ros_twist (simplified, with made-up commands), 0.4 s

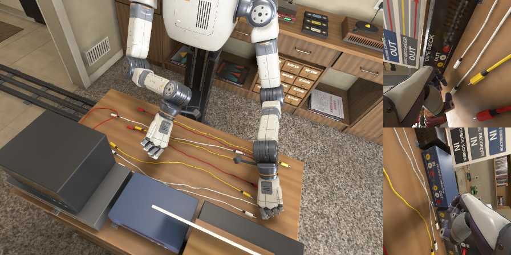R 553 28 907, 22 -48 -85, 91 41 0, 9, tips 18 29 107, 18 64 108, 6 43 75, -10 41 66, -21 39 60. L 550 498 825, -1 56 -83, -100 -2 0, 9, tips 18 -30 106, 18 -64 108, 6 -44 74, -10 -40 66, -21 -39 59. Camera 900 251 1572, -60 -15 -79, -36 93 10

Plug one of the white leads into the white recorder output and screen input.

right_twist: {linear: {x: 0.000, y: 0.000, z: 0.000}, angular: {x: 0.00, y: 0.00, z: 0.00}}
right_gripper: {position: 0.010}
right_thumb: {thumb_x: 0.000, thumb_y: 0.000, thumb_z: 0.000}
right_index: {index_x: 0.000, index_y: 0.000, index_z: 0.000}
right_middle: {middle_x: 0.000, middle_y: 0.000, middle_z: 0.000}
right_ring: {ring_x: 0.000, ring_y: 0.000, ring_z: 0.000}
right_little: {little_x: 0.000, little_y: 0.000, little_z: 0.000}
left_twist: {linear: {x: 0.000, y: -0.002, z: -0.049}, angular: {x: 0.01, y: 0.01, z: 0.03}}
left_gripper: {position: 0.009}
left_thumb: {thumb_x: 0.000, thumb_y: 0.000, thumb_z: 0.000}
left_index: {index_x: 0.000, index_y: 0.000, index_z: 0.000}
left_middle: {middle_x: 0.000, middle_y: 0.000, middle_z: 0.000}
left_ring: {ring_x: 0.000, ring_y: 0.000, ring_z: 0.000}
left_little: {little_x: 0.000, little_y: 0.000, little_z: 0.000}
